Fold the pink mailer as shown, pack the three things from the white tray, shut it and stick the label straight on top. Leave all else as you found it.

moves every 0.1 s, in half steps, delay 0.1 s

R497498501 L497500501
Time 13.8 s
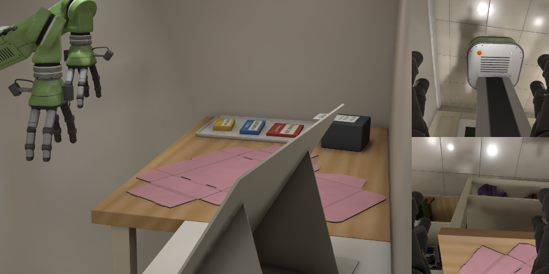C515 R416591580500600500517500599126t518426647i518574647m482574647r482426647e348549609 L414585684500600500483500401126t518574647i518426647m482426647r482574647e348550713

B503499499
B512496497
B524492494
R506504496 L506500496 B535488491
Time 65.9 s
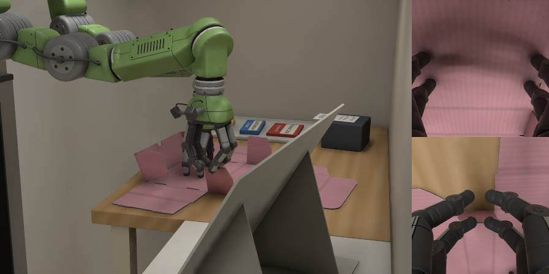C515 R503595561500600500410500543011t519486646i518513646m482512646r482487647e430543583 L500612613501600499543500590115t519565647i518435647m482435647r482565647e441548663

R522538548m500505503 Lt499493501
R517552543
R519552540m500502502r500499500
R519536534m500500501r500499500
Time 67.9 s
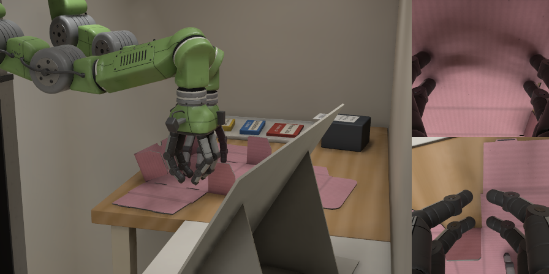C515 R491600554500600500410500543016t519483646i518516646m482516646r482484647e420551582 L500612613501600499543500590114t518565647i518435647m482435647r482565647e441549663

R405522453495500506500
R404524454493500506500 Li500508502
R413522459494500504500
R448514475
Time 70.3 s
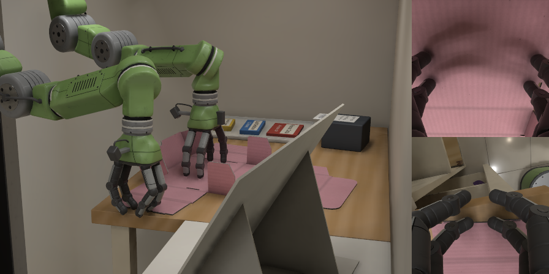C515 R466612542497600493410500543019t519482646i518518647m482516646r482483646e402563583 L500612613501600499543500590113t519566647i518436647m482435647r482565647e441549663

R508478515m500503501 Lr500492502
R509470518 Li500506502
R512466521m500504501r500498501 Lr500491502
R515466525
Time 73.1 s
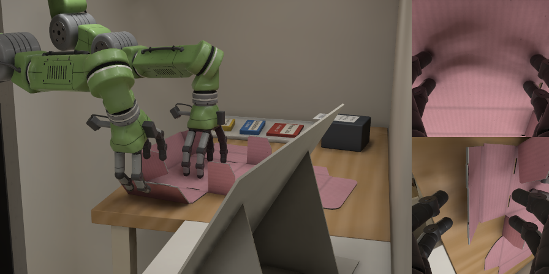C515 R470597553522585548534448578072t519456646i518544647m482544647r482455646e400542575 L500612613501600499543501590112t519565646i518436647m482435647r482565647e441549663

Lt500498501
Li500502502
hold
Li500501501
R502518505508500497500t500502500i500498500m500498500r500503500 Li500501501
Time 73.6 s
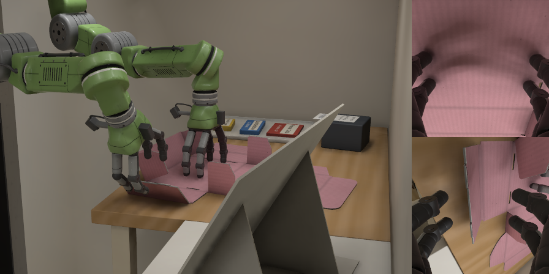C515 R470597553523585548536447576072t519456646i518544647m482544647r482455646e399542575 L500612613501600499543501590112t519564647i518436647m482435647r482565647e441549663

R506552512520500490500t500508499i500489499m500489499r500511499
R515560529523498489500t500505500i500495500m500495500r500505500
R528536553512500493500t500505500i500493500m500493500r500507500 Lr500497501
R534512567t500511499i500485498m500486498r500515498 Lt499499500i500500501
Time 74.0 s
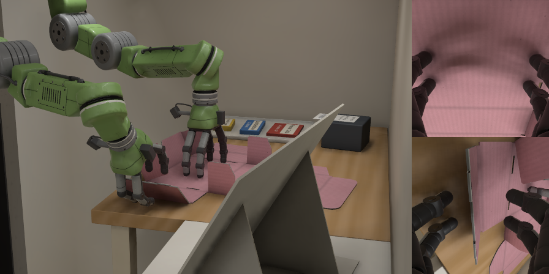C515 R472605558527577558533436569060t519461646i518538646m482538647r482462646e399546573 L500612613501600499543501590112t519564647i518436647m482435647r482565647e441549663

R535506572t500501500i500497500m500497500r500502500
R531500561t500499500i500503500m500502500r500497500 Li500499500
R524490547496500503500t500496501m500507501r500495501
R520476536488500506500 Lt500500501r500497501
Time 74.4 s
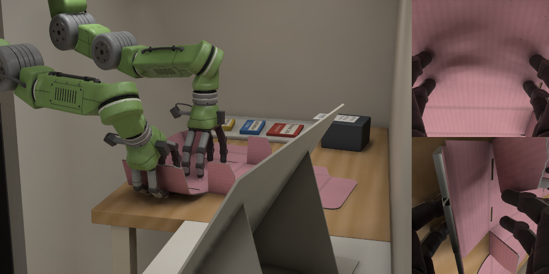C515 R478606571527577558533436570055t519462646i518534646m482534646r482464646e399548579 L500612613501600499543501590112t518564647i518436647m482435647r482564647e441549663

R518462533480500508500 Li500499500
R520460538474500512500t500501500i500499500m500498500r500502500 Li500498500r500497501
R524468547471500515500t500505499i500493499m500492499r500508499
R525478550470500517500t500508499i500487498m500487498r500514498
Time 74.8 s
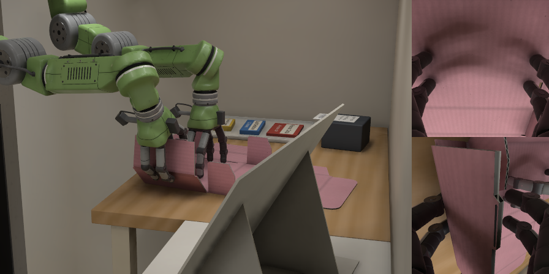C515 R481599578522587545537450579058t519461647i518536646m482535647r482462647e400546585 L500612613501600499543500590112t518565647i518437647m482435647r482565647e441549663

R524488547471500515500t500509499i500488498m500488498r500515498 Lt500500499i500497500
R520494536480500510500i500493500m500493499r500511499
R512496521491500505500i500498501m500498500r500507499
R499500497503498499500t500502500i500500501m500500501r500504500
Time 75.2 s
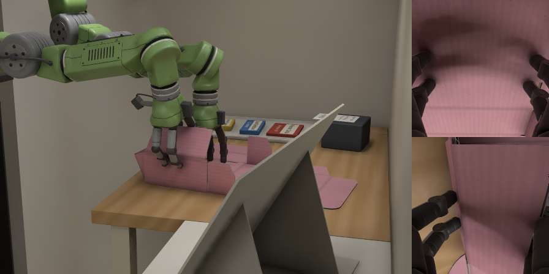C515 R485597586514595528541468586041t519467646i518524645m482524645r482468646e403543591 L500612613501600499543500590112t518564646i518436647m482435647r482564647e441549663

R486506469515498492500t500500499i500501499m500501500r500500499
R478516452523500489500t500499500i500501499m500501500 Li500497499r500498500
R475528450522500491500t500498500i500502499m500502500r500499500 Lt501501500
R478512454t500499500i500501500m500501500 Lt501501501r500499501
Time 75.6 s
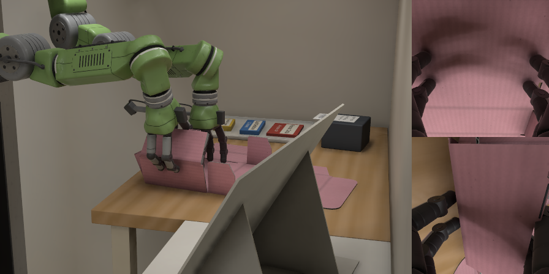C515 R482599580518590539538457582043t519467646i518526645m482525645r482467646e401544588 L500612613501600499543501590113t518564646i518436646m482435647r482564646e441549663

R480470457498500499500t500499500i500502500m500502500r500499500 Li500497500
R493452463490500502500t500504500i500499502m500497501r500505500
R514470476490502502500t500504501m500497501 Lm500501500
R531490481491502500500t500504501 Li500496500
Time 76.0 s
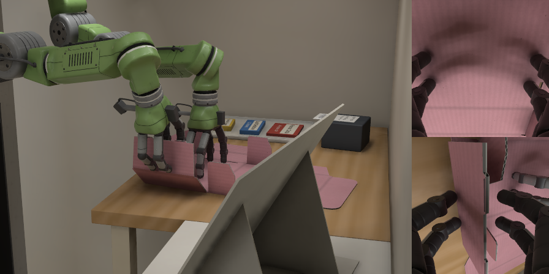C515 R480594571519591538538458582043t519468646i518527646m482526646r482468646e400542585 L500612613501600499543500590113t519565647i518435646m482435646r482565647e441549663

R536496484490502498500t500504501i500496501m500496501r500504501
R535496483490502498500t500505500i500496500m500496500r500504500 Lt500501500
R535496483490504498500t500506500i500495500m500495500r500505500
R535496483490504498500t500506500i500495500m500495500r500505500
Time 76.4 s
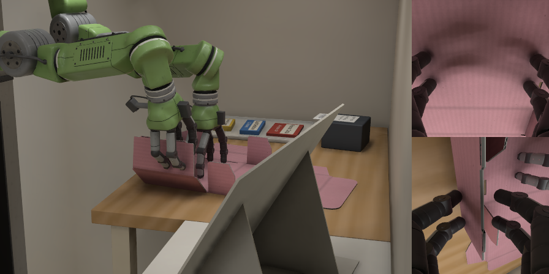C515 R487593567521592532539462584034t519473647i518523647m482521647r482473647e405541583 L500612613501600499543500590113t519565647i518435647m482436647r482565647e441549663

R535496483491502496500t500506500i500495500m500495500r500505500 Lm500499500
R535496483491502496500t500506500i500495500m500495500r500505500
R535496483490502498500t500506500i500495500m500495500r500505500 Li500496500
R534496485490502498500t500506500i500495500m500495500r500505500 Lr500499500
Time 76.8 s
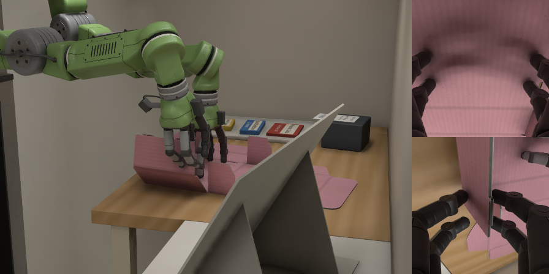C515 R494592564523594526540467586021t519480647i518517647m482516647r482479647e410540582 L500612613501600499543500590113t519565647i518435647m482435647r482565647e441549663

R534496485490504498500t500500499i500495500m500495500r500505500 Lt500501499
R536498486489504495500i500495500m500495500r500505500
R536498489489502495500t500498500i500495500m500495500r500505500
R537500493488502497500i500495500m500495500r500505500
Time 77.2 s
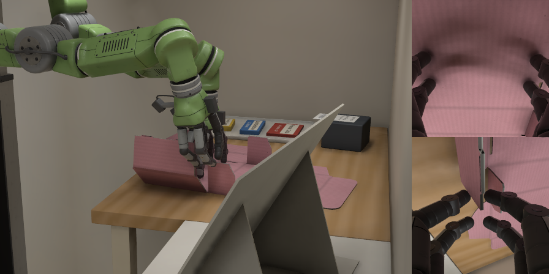C515 R502592560526595519540472587014t519481646i518512647m482510647r482485647e415538581 L500612613501600499543501590113t519565646i518435647m482435647r482565646e441549663

R537502496486502496500i500495500m500495500r500505500
R536504499485502495500i500495500r500505500 Lt499501500i500496499
R537504502482502496500i500496500r500505500
R539506507482502496500r500505500
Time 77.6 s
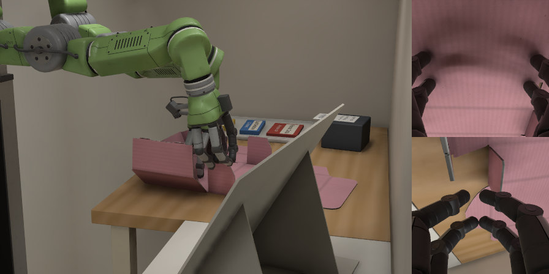C515 R510592559529595509541479589009t519481647i518506647m482505647r482490647e420538582 L500612613501600499543501590114t519565646i518435647m482435646r482565646e441549663

R538506509482502496500t500501500r500503500
R538508509482502496500t500510496i500487493m500486493r500513493 Lt500501501
R538508509482502496500t500503500i500499500m500498499r500504499 Lr500500501
R534510507485502495500t500504501i500502501m500499500
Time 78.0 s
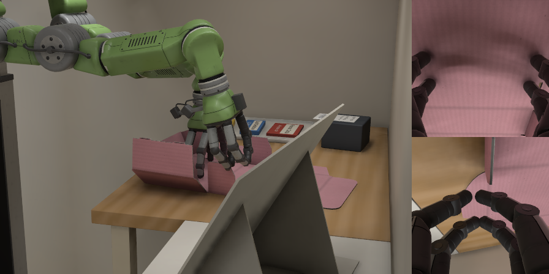C515 R518593561531595497541490590000t519486645i518499644m482504647r482493646e424538585 L500612613501600499543500590114t518565646i518435647m482435646r482565646e441549663

R530514507486502496500t500502501
R523518507486502496500t500505500
R516522508488500497500t500506500
R510526507492500498500
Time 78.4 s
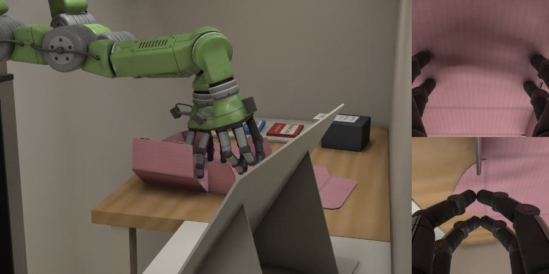C515 R524597562534593487542497591000t519489647i518504647m482506648r482493647e428539588 L500612613501600499543500590115t518565647i518435646m482435646r482565647e441549663

R502532505t500505500
R496538505t500506497i500491496m500490495r500510495
R493540506t500515492i500478488m500477487r500523488
R490532506t500509495i500486493m500485493r500516493
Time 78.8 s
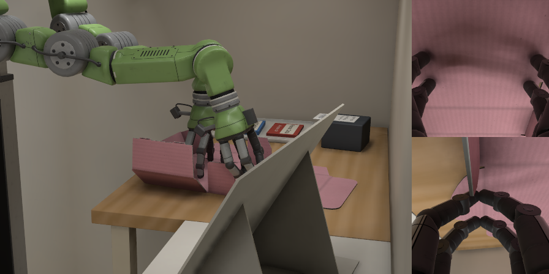C515 R524604563534593485542499591000t519493647i518505647m482505647r482494647e428541589 L500612613501600500543500590115t518565647i518434646m482435646r482565647e441549663

R486520507t500503499i500495498m500494498r500507498 Lt500500499i500497500
R483504507t500502499i500496498r500506498
R484488510m500494497r500506497
R484474510m500494497
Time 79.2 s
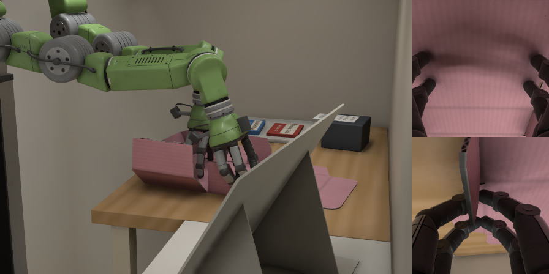C515 R521606564534593485542499591000t518493646i518503646m482506647r482494647e425545590 L500612613501600499543500590115t518565646i518434647m482435646r482565647e441549663

R480466510t500510495i500484492m500481490r500518491 Lt500500501i500498500
R471462515t500519489i500473483m500470481r500529482
R462460520t500522486i500469478m500465476r500534477
R450464525t501521487m500466477
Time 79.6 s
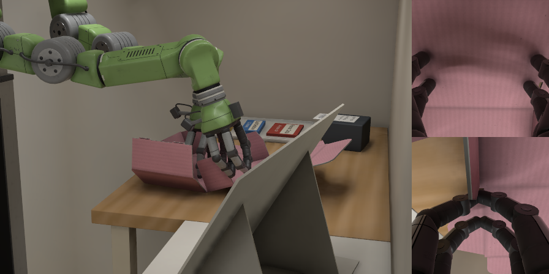C515 R516599566535592484542499591000t518494646i518502646m482505647r482495647e420546592 L500612613501600499543500590115t518566647i518434647m482435646r482565647e440549663

R444472529t501522488i500469479 Lt500499500
R441486532 Li500499500
R442498530i500470479m500467478
R445510527t501522487
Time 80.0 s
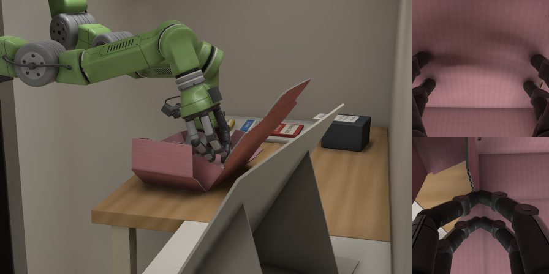C515 R505592572536592484542499591000t517493646i518502646m482504646r482495646e410548595 L500612613501600499543500590115t518566646i518434646m482435646r482565647e441549663

R454516522
R465520517
R476520513 Li500499500
R485518508 Lt500498500i500501500
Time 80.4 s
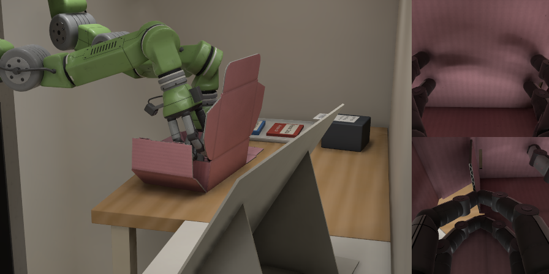C515 R496594576535592484542499591000t517494646i518503646m482504646r482495646e401551598 L500612613501600499543500590115t518566646i518434646m482435646r482565647e441549663

hold
Lr500501500
Lt500498501
Li500501501r500500501
L494512508500498504500t500493501i500508501m500506500r500494500
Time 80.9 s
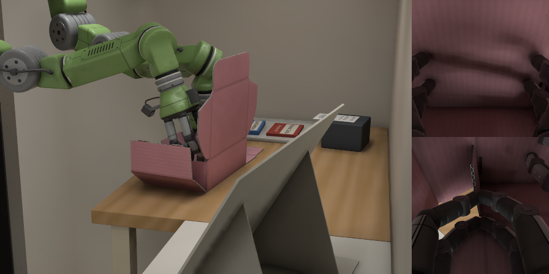C515 R495594576535592484542499591000t517494646i518503646m482504646r482495646e399552598 L500612613502600499543500590115t518566646i518434646m482435646r482565646e440549663

L495486511497492505500t500488500i500513501m500511500r500489500
L497452516492484507500i500514500m500513500r500488500
L502418519489476510500t500492500i500512500m500512500r500488500
L503416526484466519500t500496500i500511500m500512500r500488500
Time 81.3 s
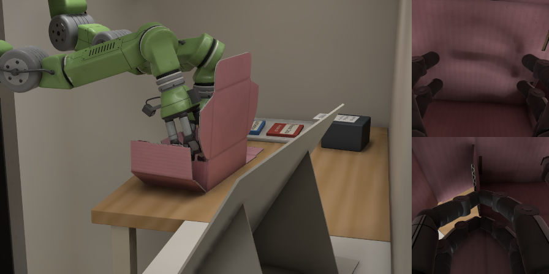C515 R495594576534593485542499591000t517494645i518503646m482504646r482495646e399552598 L499606615498600496536504593092t518554646i518446646m482446646r482555647e440548665

L506430529479456530500t500496500i500506500m500506500r500495500
L510448536475446539500t500495500i500505500m500505500r500495500
L512460541471440546500t500498500i500501500m500502500r500498500
L510468545468438549500t500494501i500516499m500517499r500483499
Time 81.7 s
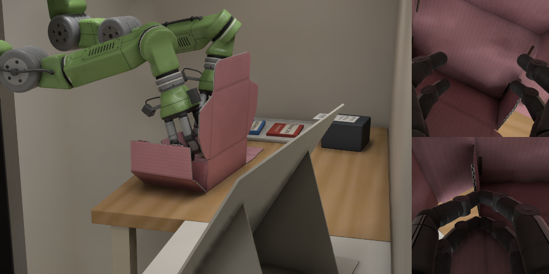C515 R495594576534593485542499591000t517494645i518503646m482504646r482495646e399552598 L500592621482595476499524597078t518549647i518455646m482454646r482546647e444540671

L508472544467436551500t501500500i500501500m500501500r500499500e518494555
L503478541467440555500t500499500i500500501m500499500r500501500e514512553
Re500502500 L500484538467446560500t500498499i500493500m500493500r500507500e516524550
L497490534466452566500t500497500e517524543
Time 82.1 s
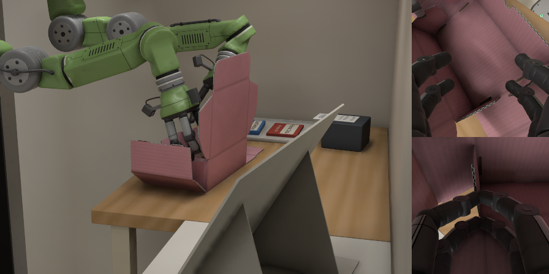C515 R495594576534593485542499591000t517494645i518503646m482504646r482495646e399552598 L501586629467575443447536577072t519547647i518458647m482458646r482542647e447538683

L493496530465460570500t500498500m500498500
L488502525462468571500
L487508523461474572500
L490516517468480562500
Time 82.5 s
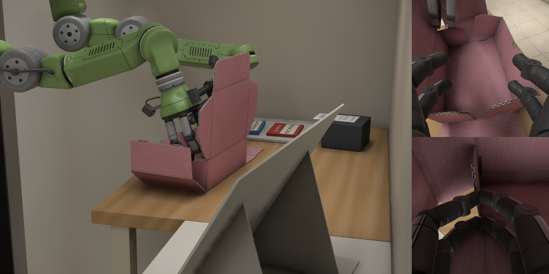C515 R495594576534593484542500591000t517494645i518503646m482504646r482495646e399551598 L499585634458537417415517550073t519544647i518456646m482456646r482544646e450541691

L499526506478486541500
Rr500534478 L504528500488492521500t500498500i500504500m500504500r500496500
L506524496t500494500i500510500m500509500r500491500
L508518493499500502500t500499500i500501500m500501500r500499500
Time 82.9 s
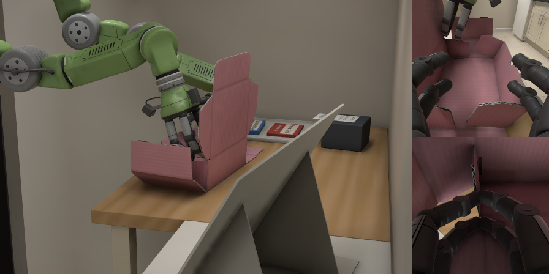C515 R495594576534593484542500591000t517494645i518503646m482504646r482495646e399551598 L499589635459512409409500541070t519543647i518457646m482457646r482543646e456546694

L516512485t500492499i500511499m500511499r500489499
L521510483t500498500i500501500m500501500r500499500
L521508483t500496500i500506500m500506500r500494500
L518510484t500491499i500513498m500513498r500486498
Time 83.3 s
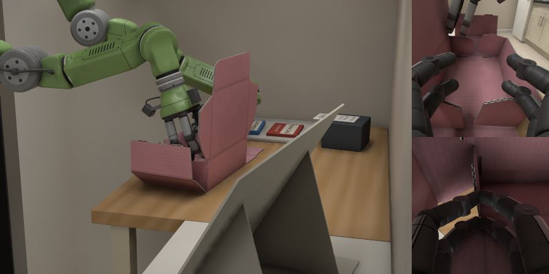C515 R495594576534593484542500591000t517494645i518503646m482504646r482495646e399551598 L503592633459512410409500541057t519538646i518465646m482465646r482536646e461546693

L516512485t500485498i500521496m500521496r500478496
L510510489t500482496i500524494m500524494r500475494
L501508494t500503501i500492502m500492502r500507502
Li500485504m500483504r500517504
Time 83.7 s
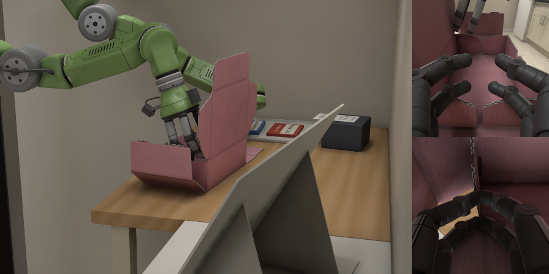C515 R495595577534593484542500591000t517494645i518503646m482504646r482495646e399551598 L507593630459512410409500541020t519521644i518485642m482483643r482515642e466546691

Lm500478505r500523505
L494506499m500483502r500519502
Lm500488500r500515501
Le474540503
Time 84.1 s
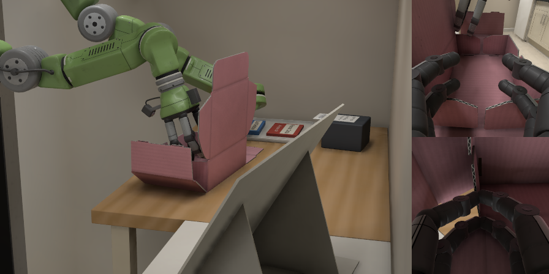C515 R495595576534593484542500591000t517494645i518503646m482504646r482495646e399551598 L507593630459513409409500541047t519532646i518468647m482465648r482533647e466546691

hold
Lm500497500
Lm500499500r500505500
R498506499m500468478 Lm500499500r500503499
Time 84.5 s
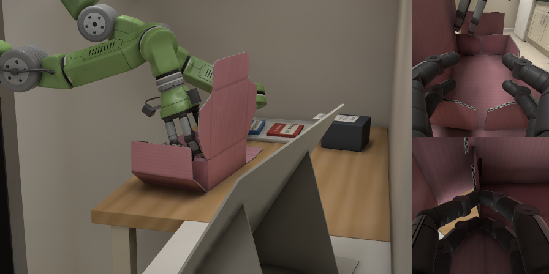C515 R495595576534593485542500591000t517494645i518503646m482504646r482495646e399551598 L507593630459513410409500541048t519532646i518468647m482462647r482537647e466546691

R491486505511500501500t501514492i500477485m500476485r500525485 Lm500501500r500502499
R483460512525498503500t501495499i500501496m500500496r500501496 Lm500501500r500502499
R476442509532496507500t501481501i500523500m500522500r500479500 Lm500503500r500501500
R470440499536494508500t501482501i500527501m500525500r500475500 Lm500503500r500500501
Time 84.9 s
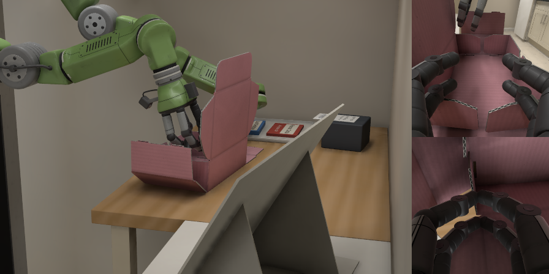C515 R493589578533594495541490591000t518491645i518504644m482506645r482494645e399549597 L507593630459513409409500541048t519532646i518468647m482463647r482537646e466546691

R465446485540494510500t501482502m500522502r500478502e512464466 Lm500504500r500499500
R460452472541492513500t500491500i500512501e516466457 Lm500505500r500499500
R458460462541490511500e517468450 Lr500499500
R457470455540490508500 Lm500505499
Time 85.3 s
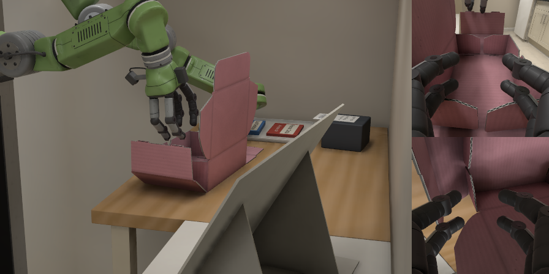C515 R485579575525594523539469587042t518471647i518529646m482529647r482471647e400542591 L507593630459513409409501541048t519532646i518468647m482465647r482534647e466545691

R458488449541492502500 Lm500505499
R460504444540496495500 Lr500501500
R463518443538498489500 Lr500501500
R464528441538498485500 Lr500501500
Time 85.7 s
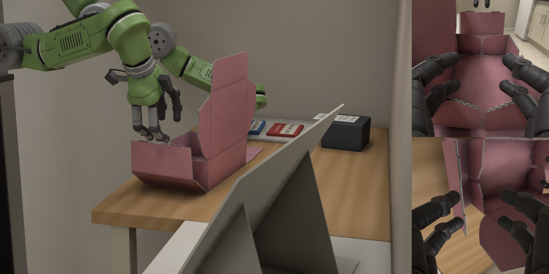C515 R477577565524583550534445576044t518470646i518530647m482530647r482470647e401537580 L507593630459513409409501541048t519532646i518468647m482467646r482533647e466545691

R468538445537500482500 Lr500501500
R473544454535500483500 Lr500501500
R481552466532500484500 Lr500501500
R488562479529500485500e505538458 Lm500503500r500500501
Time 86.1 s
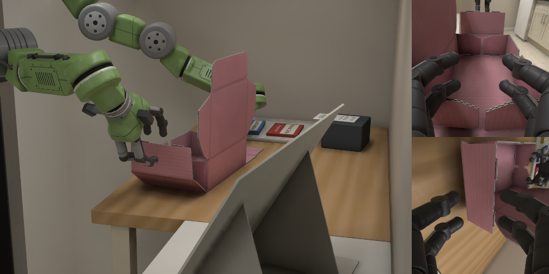C515 R471585555532563571526423558044t518470646i518530647m482530647r482470647e399539569 L507593630460513409409501541048t519532646i518468647m482467646r482533647e466545691

R494564493527502486500 Lr500500501
R501560507523502489500 Lr500501500
R509544527518502491500e508536493 Lr500501499
R518528546514500493500t500498500i500502500m500502500r500498500
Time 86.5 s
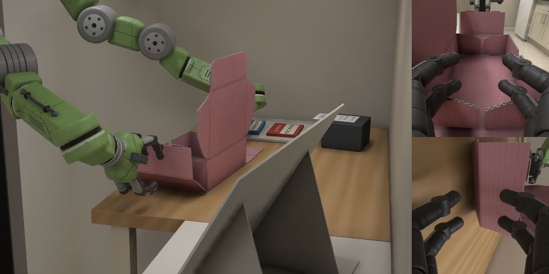C515 R471597554537545581519411541044t518470646i518530647m482530647r482470647e401546561 L507593630460513409409501541048t519532646i518468647m482468646r482531647e466546691

R525514559512500493500
R530506563514500493500 Lr500502500
R527504564517502493500t500497500i500503500m500504500r500497500
R525496559518502491500t500498500i500502500m500503500r500498500 Lr500503501
